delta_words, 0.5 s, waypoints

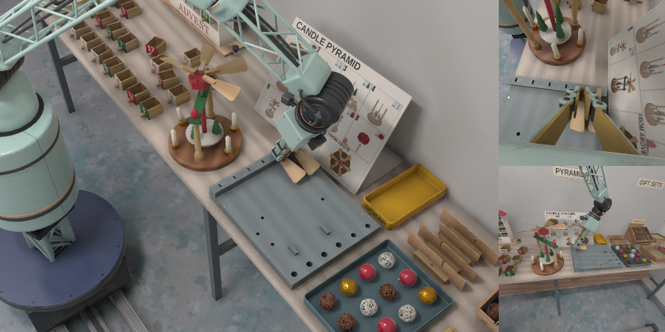R 77 1229 1122, -26 90 36, 81 0 58, 10. Base. Camera 1281, -1 75 66, 100 1 0

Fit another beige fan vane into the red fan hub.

R left 26 up 175 away 8 cw 15 tipright 1 close 10 B500500500
